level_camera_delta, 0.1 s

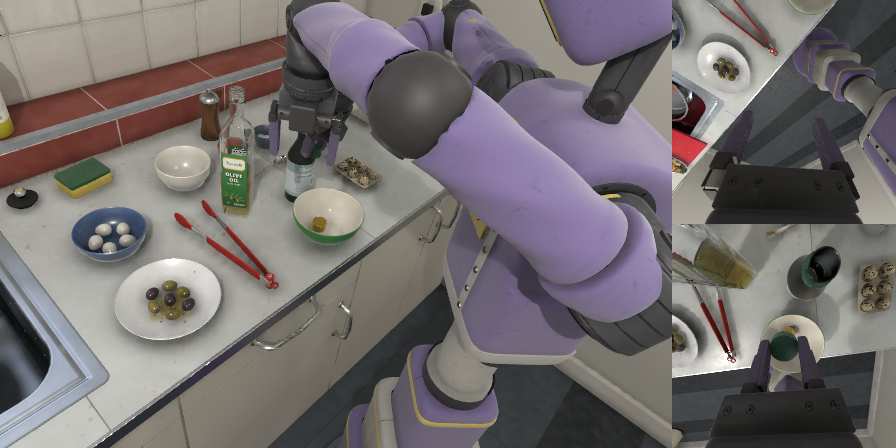R 28 510 758, -20 96 21, 72 -1 70, 30. L 5 368 537, 1 100 0, 99 -1 -13, 68. Camera 706, 9 68 73, 99 -14 0

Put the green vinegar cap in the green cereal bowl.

R527542479498497498494 L500500500500500500500
